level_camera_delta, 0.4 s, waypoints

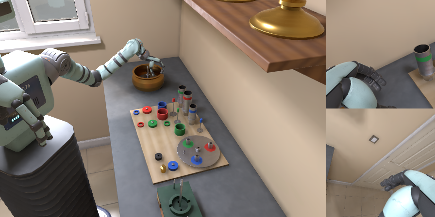R -236 288 312, 0 100 0, 91 0 -42, 81, tips 13 -10 103, 18 89 104, 3 90 105. L -32 737 1269, 17 95 -27, -90 4 -43, 38, tips 13 -14 105, 20 -65 105, 5 -65 105. Base. Camera 920, 0 62 79, 100 0 0

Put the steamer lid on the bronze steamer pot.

R500500500500500500500 L558508369509519503501t500500500i500501500m500500500 B500500500
